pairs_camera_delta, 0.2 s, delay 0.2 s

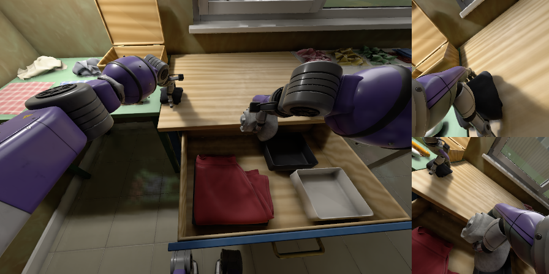R 155 -40 443, 0 60 80, 0 -80 60, 26, tips 15 25 125, 21 65 125, 4 66 125, -13 60 122. L -165 -199 688, 0 61 79, 9 79 -61, 96, tips 15 29 112, 21 -123 113, 4 -124 115, -12 -124 110. Base. Head 0 53. Camera 1216, 0 -61 -79

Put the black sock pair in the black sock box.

R: position x=+0 y=+0 z=+0 rotation rx=+0.0 ry=+0.0 rz=-0.1 grip=-2 thumb thumb_x=+0 thumb_y=+2 thumb_z=+0 index index_x=+0 index_y=-1 index_z=+0 middle middle_x=+0 middle_y=+0 middle_z=+0 ring ring_x=+0 ring_y=-1 ring_z=+0 | L: position x=+0 y=-4 z=-5 thumb thumb_x=+0 thumb_y=-12 thumb_z=+7 index index_x=+0 index_y=+20 index_z=+12 middle middle_x=+0 middle_y=+20 middle_z=+11 ring ring_x=+0 ring_y=+19 ring_z=+11
